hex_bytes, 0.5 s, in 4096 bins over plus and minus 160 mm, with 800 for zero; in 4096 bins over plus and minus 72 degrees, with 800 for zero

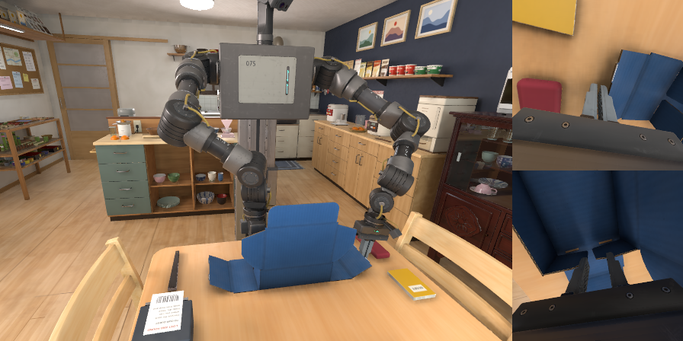R 8 501 685, 3 99 -14, 18 -14 -97, 30. L 385 554 764, -16 98 -7, -97 -17 -18, 4. Base. Camera 1290, 1 31 95, 100 -2 0

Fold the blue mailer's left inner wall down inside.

7F8801805800800800B68805A6978E6D28057F4EF3800800800
